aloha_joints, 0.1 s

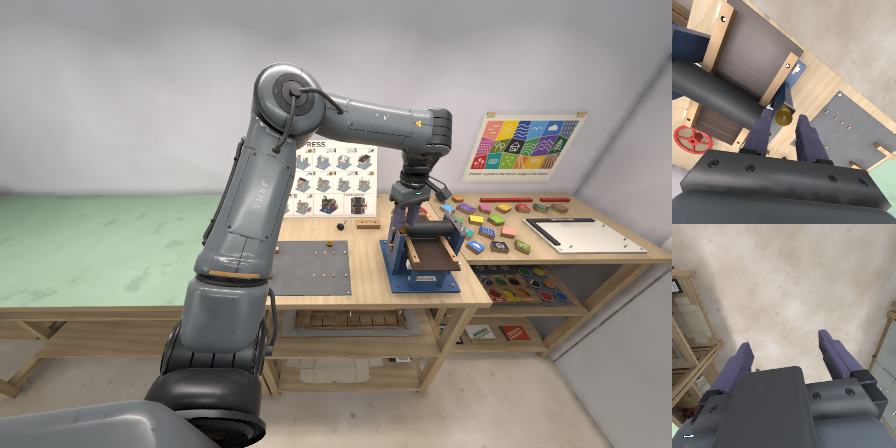R joints -18 139 35 110 -79 45 138, 420 -330 260, 0 0 -100, 0 -100 0, 94. L joints -17 140 -7 85 -62 50 -150, 428 590 215, 0 0 -100, -95 -30 -1, 36. Torso joints 558. Base. Head 83 36. Camera 171 87 603, 10 80 -59, 99 -12 0
[-0.292, 2.446, -0.131, 1.480, -1.086, 0.866, -2.619, 0.38, -0.316, 2.419, 0.613, 1.918, -1.370, 0.785, 2.405, 1.00, 0.558, 0.000, 0.000, 0.000, 1.449, 0.636]

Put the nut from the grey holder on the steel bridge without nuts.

[-0.260, 2.492, -0.182, 1.440, -1.125, 0.938, -2.658, 0.38, -0.316, 2.418, 0.613, 1.918, -1.370, 0.785, 2.406, 1.00, 0.558, 0.000, 0.000, 0.000, 1.448, 0.637]
